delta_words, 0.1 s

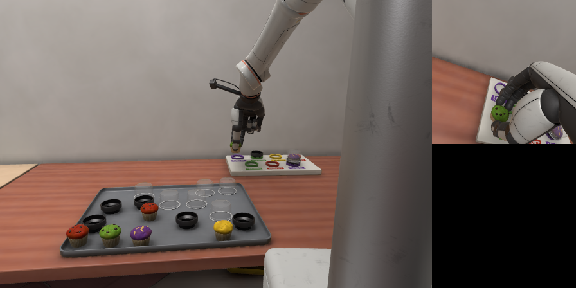R 74 231 1022, -13 99 6, 16 -4 99, 30, tips 21 41 176, 33 92 178, 9 91 177, -14 59 84, -30 57 76. Base. Camera 1143, 0 22 97, 100 0 0

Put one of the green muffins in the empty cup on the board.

R right 32 down 1 away 44 tipaway 1 cw 3 close 15t500504499i500498500m500499499r500500500l501500501 B500500500
